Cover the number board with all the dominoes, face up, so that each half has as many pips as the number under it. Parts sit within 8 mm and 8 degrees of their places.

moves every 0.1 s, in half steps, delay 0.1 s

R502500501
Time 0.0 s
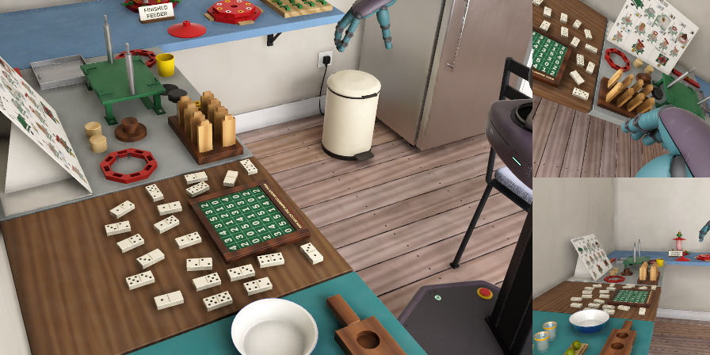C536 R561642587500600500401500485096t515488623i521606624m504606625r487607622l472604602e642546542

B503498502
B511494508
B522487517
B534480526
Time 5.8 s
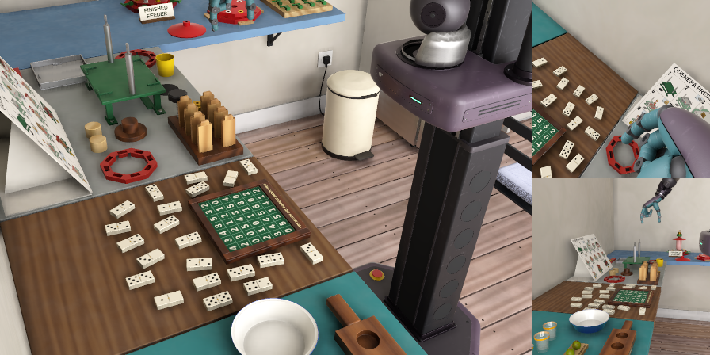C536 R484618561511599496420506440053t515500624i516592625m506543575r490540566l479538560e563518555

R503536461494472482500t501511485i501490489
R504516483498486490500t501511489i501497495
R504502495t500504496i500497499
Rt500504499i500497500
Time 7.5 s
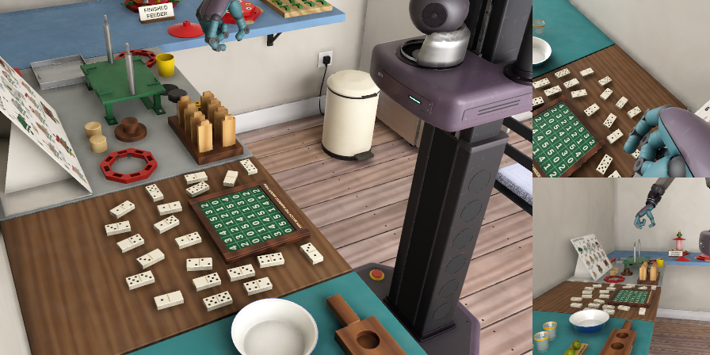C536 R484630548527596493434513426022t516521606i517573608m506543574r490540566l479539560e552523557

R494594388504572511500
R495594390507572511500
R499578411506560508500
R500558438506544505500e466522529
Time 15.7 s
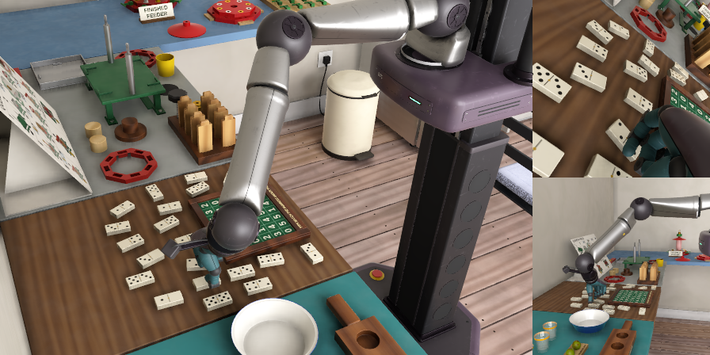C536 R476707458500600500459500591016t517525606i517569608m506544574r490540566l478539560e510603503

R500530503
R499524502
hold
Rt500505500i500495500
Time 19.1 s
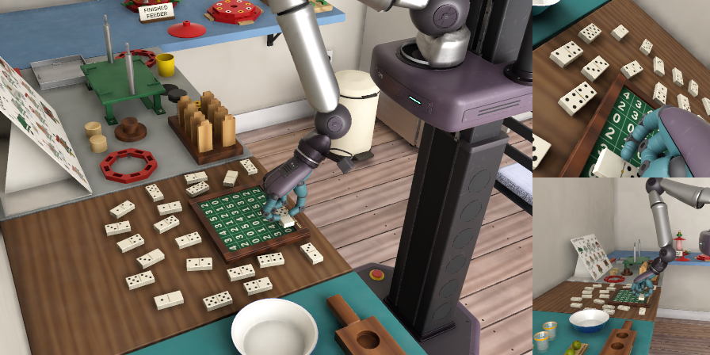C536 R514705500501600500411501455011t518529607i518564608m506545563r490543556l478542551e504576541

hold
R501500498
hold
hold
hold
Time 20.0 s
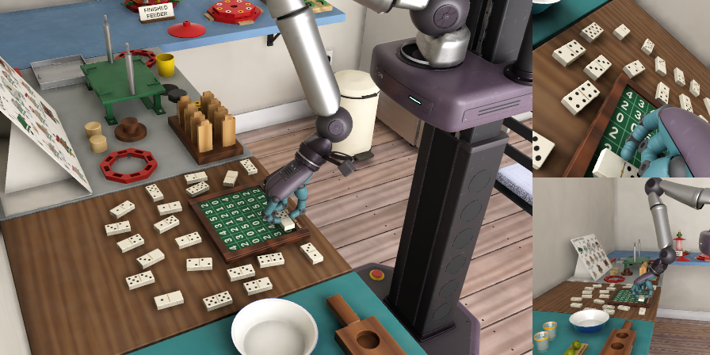C536 R514706499500600500411500455011t518529607i518564608m506545563r490543556l478542551e504578540

R506514499
R507506501t500504498i501495498
Rt500502499i500498499
Rt500499500i500501500
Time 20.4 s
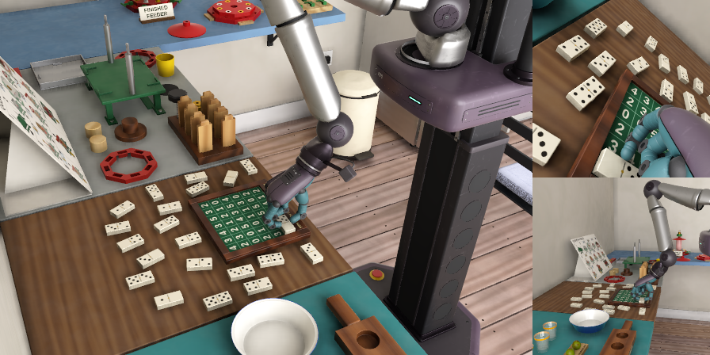C536 R515709499500600500411500455011t518529607i518564608m506545563r490543556l478542551e503581539

R503500500500498500500t500496501i500503500
Ri500503500
Rt500499500i500503500m500499504r500499502l500499501
Rm500499506r500498506l501498505
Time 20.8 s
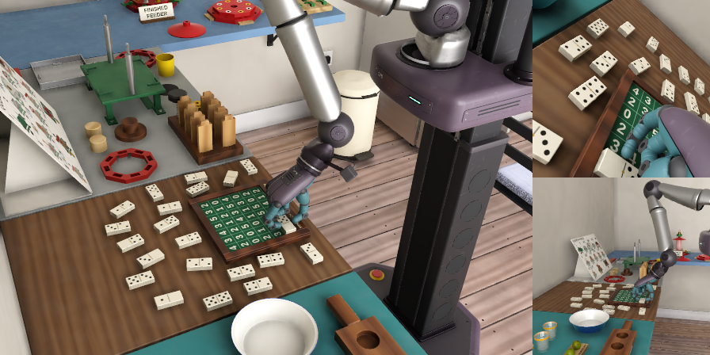C536 R515709499500600500411500454016t517525608i518567608m506545563r490543556l478542551e503582539

Rt500501499m500500507r500499504l500499503
Rm500500506r500497504l501499505
Rm500500505r500498504l501499504
Rm500500504
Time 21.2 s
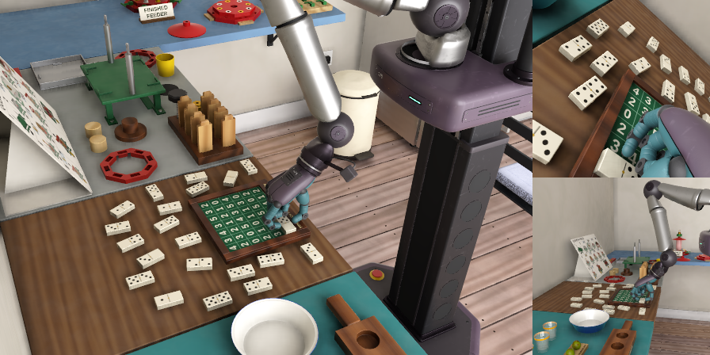C536 R515709499500600500411500454015t518526607i518568608m506544571r490540561l478540556e503582539

Rl500500502
R502496501m500500501r500500502l500500501
R502484501
R496472502t499494500i499505499r500501501
R475460502498498499500t497487506i497515507r500501501
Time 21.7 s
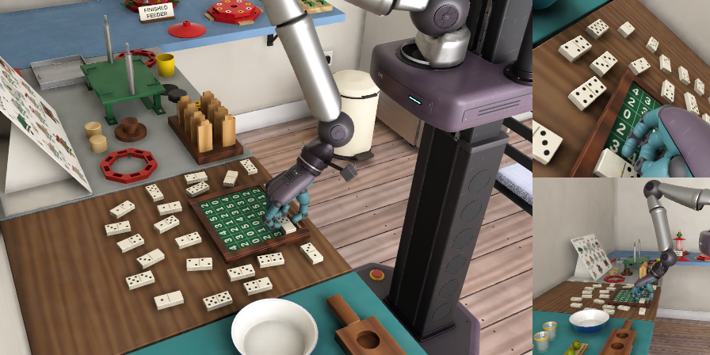C536 R515709499500600500411500454015t518526607i518568608m506544574r490539565l479539559e503581539

R443460502498494499500t497486508
R405470505500490500500t498490506
R377484504500486500500t498495502i500503501
R360494506500484500500e511476546
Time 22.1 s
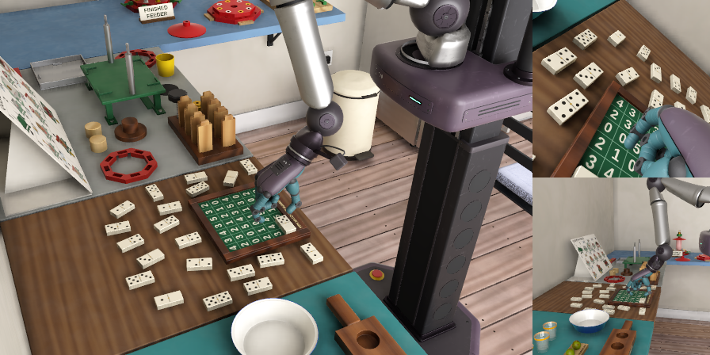C536 R507703499500600500413500451036t515512614i515582615m506544574r490540566l479539559e506571542

R353496505500482500500t500499500
R353498505499482502500t501500500
R353498505499482502500
R354498506499482502500
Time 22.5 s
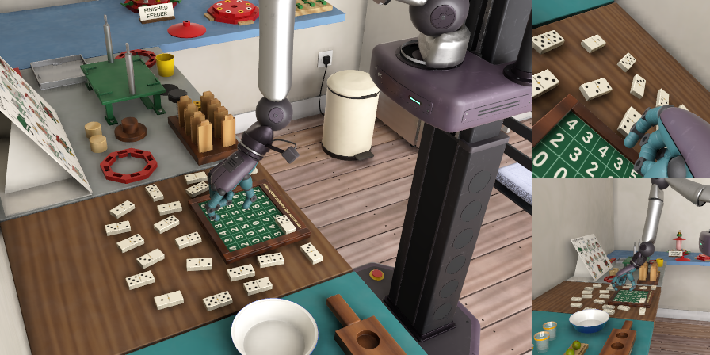C536 R483702500500600500418500443038t514510614i515583615m506544574r490540566l479539559e507568549

R357500506500484500500
R376510506500486500500
R404522503500490500500
R442520504499494502500
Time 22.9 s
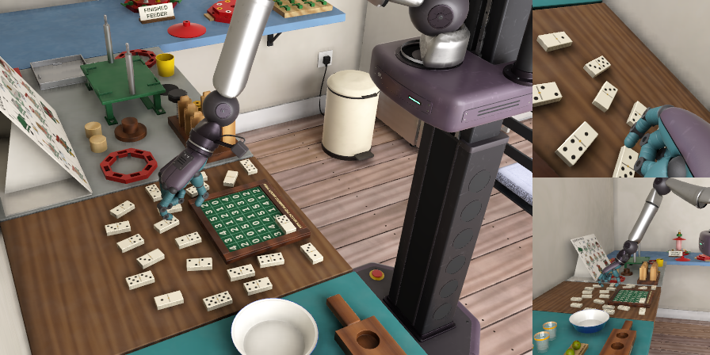C536 R461702500500600500424500436038t515510614i515583615m506544574r490540566l479539559e506575556

hold
R494502501
hold
hold
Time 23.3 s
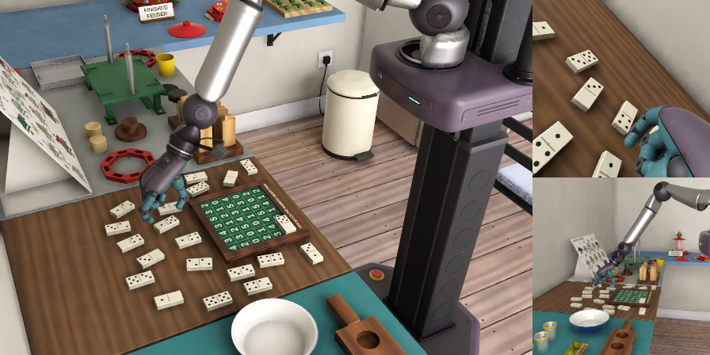C536 R450705501500600500426500433038t515510614i515583615m506544574r490540566l479539559e504582559

hold
R503498500
R504498498
hold
R504498498
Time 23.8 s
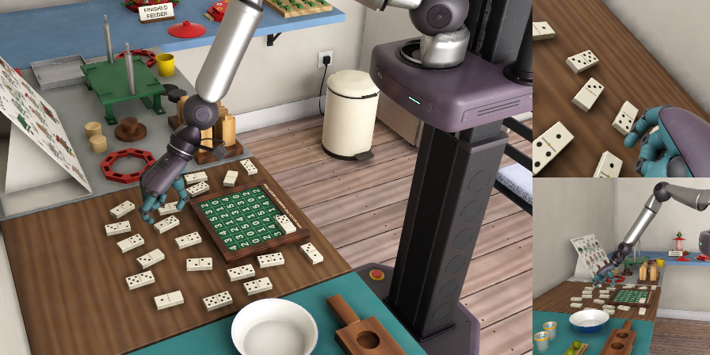C536 R451705501500600500426500433038t515510614i515583615m506544574r490540566l479539559e504582559

hold
hold
R502512501500498500500
R500526500
R500536500
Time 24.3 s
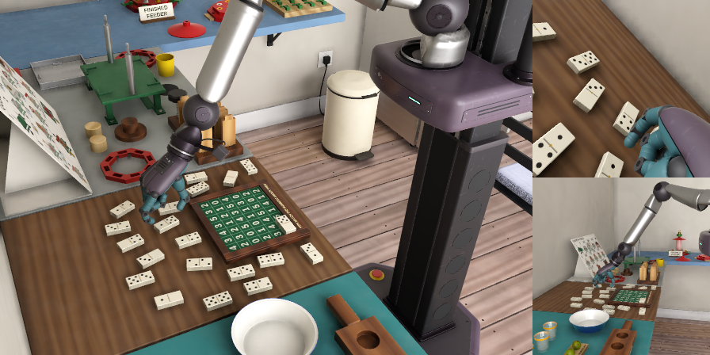C536 R451705501500600500426500433038t515510614i515583615m506544574r490540566l479539559e504582559

R500534500502500501500
R503524500
R503512500t501503496i501495493
R502504501500500500500t501505493
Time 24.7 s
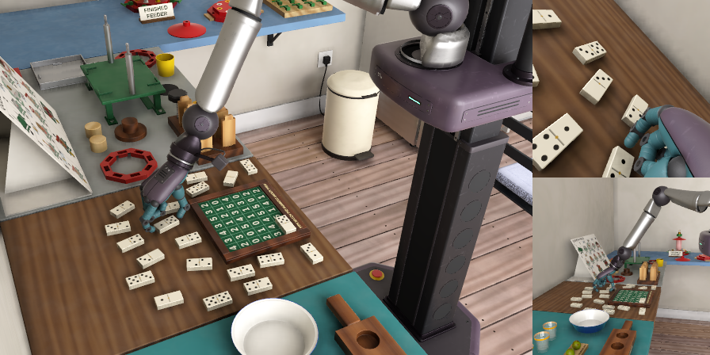C536 R450711501500600500426500432038t515510614i515583615m506544574r490540566l479539559e503587558

Rt501505494i501496494
R502500501t501504496i501496498
Rt501505498i501496499
Ri500498500
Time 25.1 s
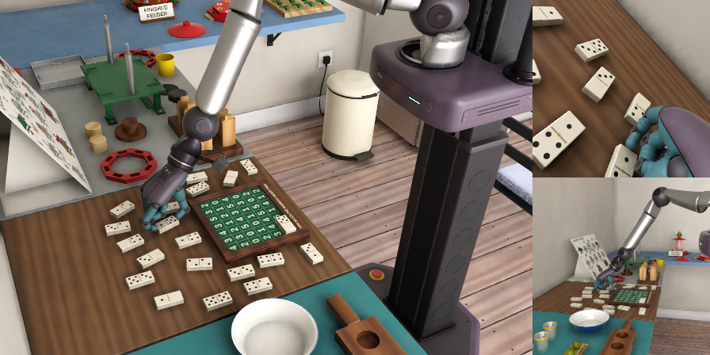C536 R451712501500600500426500432030t516516607i516577608m506544574r490540566l479539559e503588558

Rt500502500i500498499r500500499
Rt499504499i500495498m500500497r500500497l500500498
hold
Rt500505499i501493499m500500497r500500497l501500497
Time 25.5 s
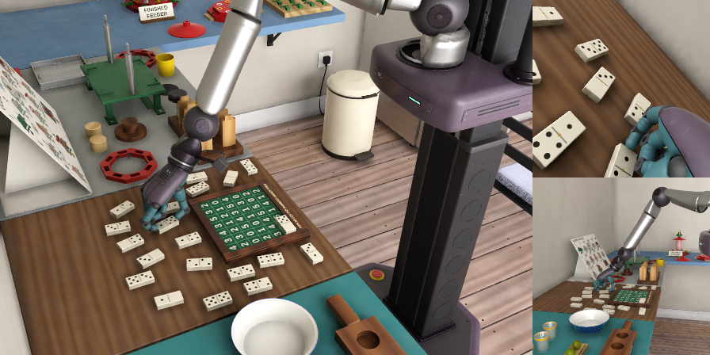C536 R451712501500600500426500432028t516517607i516577607m506544573r490540565l479539559e503588558

R500496500t500506499m500500497r500500497
R502478501i501492498m500500497r500500497l501501498
R506458499500504500500m500500497r500500497l500500498
R527444502500522500500
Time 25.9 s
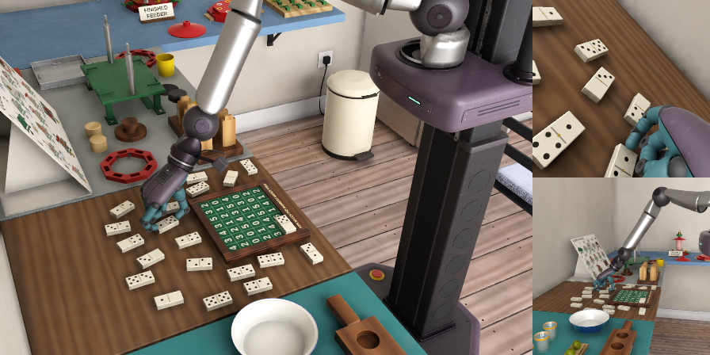C536 R451712501500600500426500432028t516517607i516577608m506544569r490540561l479540556e503587558

R555446506498544499500t500507498m500500497r500500497l500500498
R588462510498576499500e526396363
R611480519500600500500e533416332
R626492524503616500500m500501497r499501499l500501498e539442322
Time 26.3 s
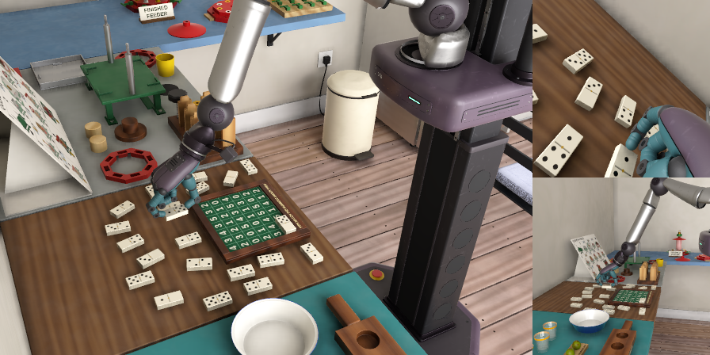C536 R458703501501600499414500450028t516517607i516577608m506544566r491540558l479540553e506572547

R631496530504622501500e542466340
R633498530504622501500e539484369
R636500530504622498500r500501499l500501499
R636500527504622498500
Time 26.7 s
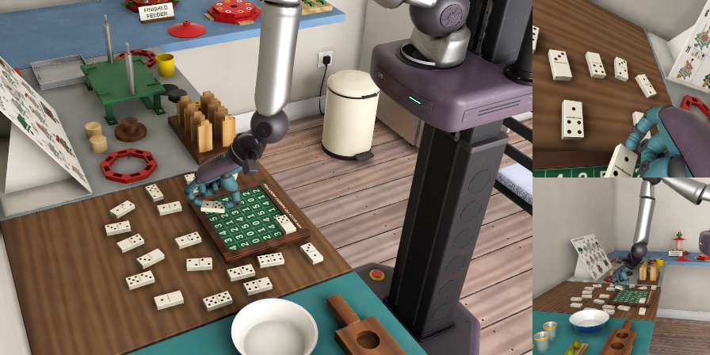C536 R479702505500600499401500516029t516517607i516577608m506545563r490541557l478541551e512564521

R633502525503618497500
R618512520501604498500r500502499
R595520517501582498500
R559520510501552498500
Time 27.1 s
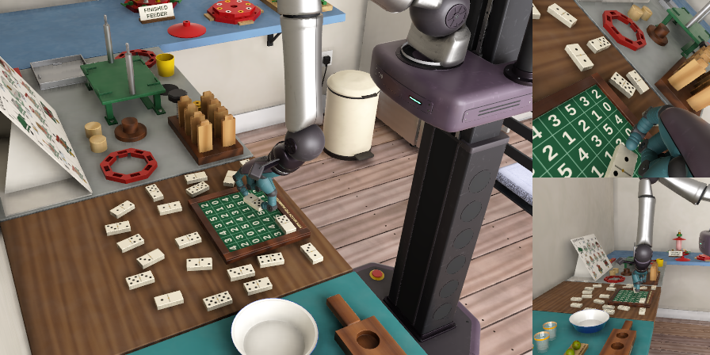C536 R501702509499600500434500576029t516517607i516577608m506545563r490542556l478542551e515566511

hold
hold
hold
R502500501
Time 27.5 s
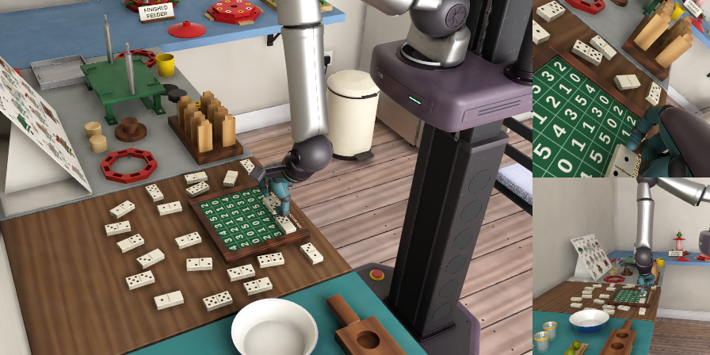C536 R508705510500600500453499588029t516517607i516577608m506545563r490543556l478542551e514569509

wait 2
R500500503
R499500504
hold
Rt498506498
hold
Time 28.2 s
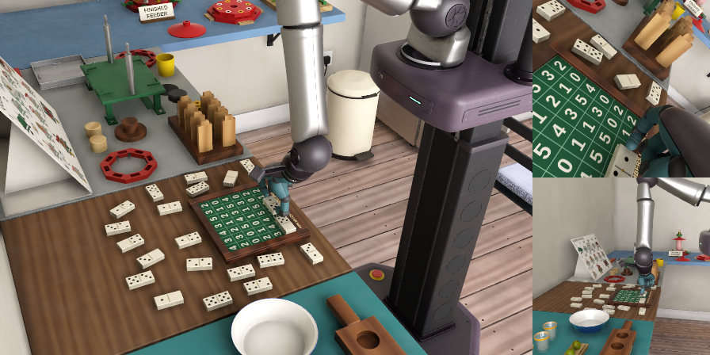C536 R508705511500600500453500588029t516517607i516577608m506545563r490543556l478542551e514569510

hold
R502508501
R503518503
R506522499
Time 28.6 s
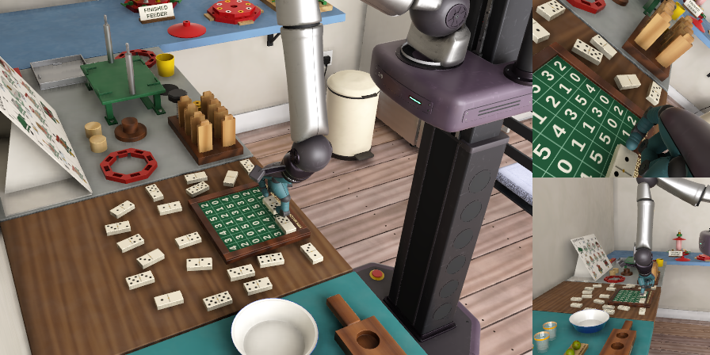C536 R508705511500600500453500588029t515518607i516577608m506545563r490543556l478542551e514570510

R507518498
hold
R506502499t500505499i501494499
Rt500501500i500498500
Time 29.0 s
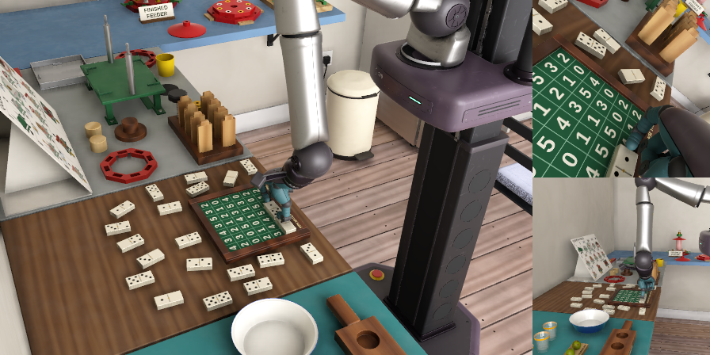C536 R509708510500600500453500588029t515518607i516578608m506545563r490543556l478542551e513573508

R504498501t500499500i500501500
Rt499497502i499503503
hold
Ri500501501
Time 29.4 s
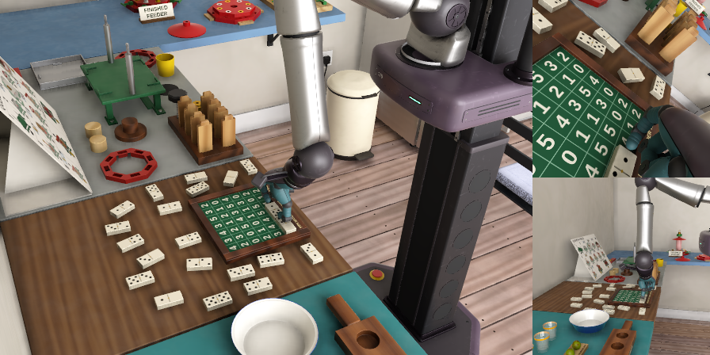C536 R509708510500600500453500588030t515517607i516579609m506545563r490543556l478542551e513573508

Rt500498501
Rt500498501
R502498501t500497501
R502486501
R496474502497498500500t500494505i500504505m500500502r500499501l500499501
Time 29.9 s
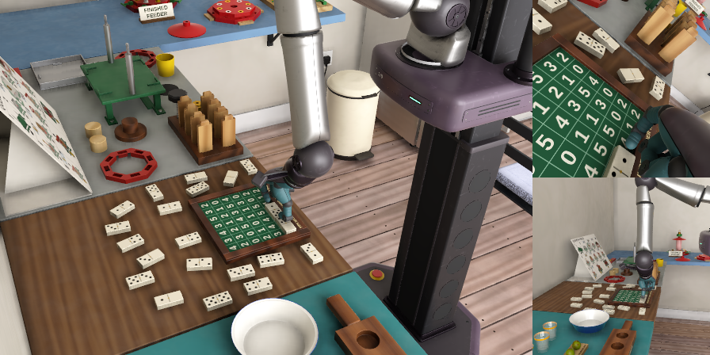C536 R509708510500600500453500588032t514515609i516580610m506545563r490543556l478542551e513572508

R474466500499488502500t500494506i499504505m500499506r500499502
R447468495499474502500t500497504r500498506l501498505
R412478487500456500500m500500506r500499504l501499504
R385488482500444500500t501501500m500500506r500499507
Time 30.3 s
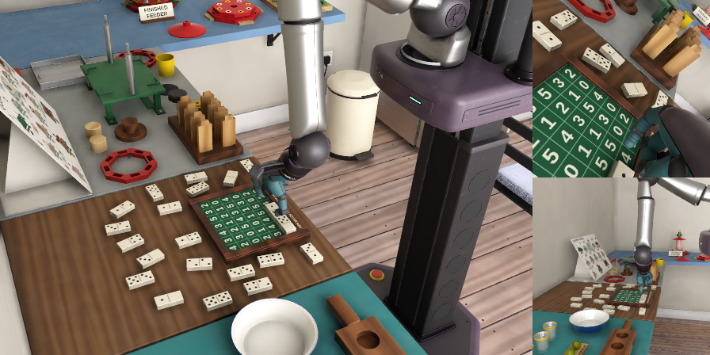C536 R504703509500600500445500584040t514509614i515584615m506544568r490541560l478540554e514568510

R369496480500436500500l501499503e490496531
R363498480500432500500r500499503
R363498480499432502500r500500502l500499503
R362498482499430502500
